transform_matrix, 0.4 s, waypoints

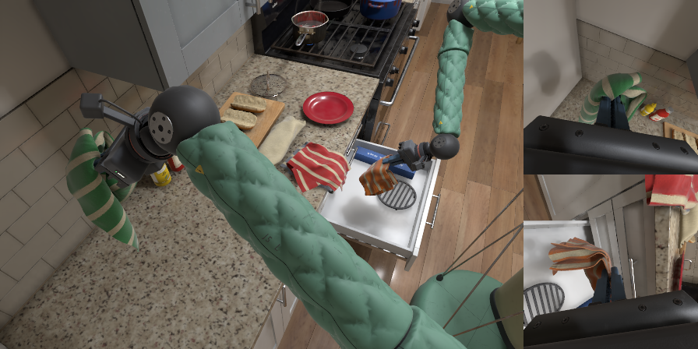R 468 -363 378, 74 -23 -63, 61 -19 77, 4. L 1112 177 982, 84 -14 -53, -16 -99 0, 4. Base. Camera 796 518 1366, 11 -64 -76, -99 -7 -8
right matrix: 0.294 0.606 0.739 0.468 0.956 -0.189 -0.225 -0.363 0.003 0.773 -0.635 0.378; gripper: 0.004
left matrix: 0.524 -0.160 0.837 1.112 -0.083 -0.987 -0.138 0.177 0.848 0.003 -0.530 0.982; gripper: 0.004
base: 0.000 0.000 0.000

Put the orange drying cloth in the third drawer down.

right matrix: 0.352 0.604 0.715 0.436 0.936 -0.227 -0.269 -0.496 0.000 0.764 -0.645 0.290; gripper: 0.001
left matrix: 0.523 -0.162 0.837 1.112 -0.083 -0.987 -0.139 0.177 0.848 0.003 -0.530 0.982; gripper: 0.001
